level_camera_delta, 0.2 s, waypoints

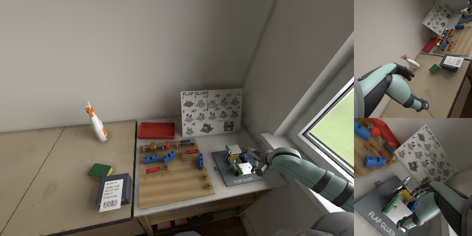R 352 558 329, 4 100 1, -18 0 98, 68, tips 12 -1 104, 18 80 105, 4 80 105. L -469 279 62, 0 100 0, -14 0 -99, 64, tips 13 -1 104, 17 -78 106, 3 -77 105. Base. Head -22 36. Camera 1399, 3 66 75, 100 -4 0

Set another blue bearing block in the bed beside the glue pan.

R500499499500500500501i500501500m500500500 L500500500t500500500m500500500 B500500500 E501500
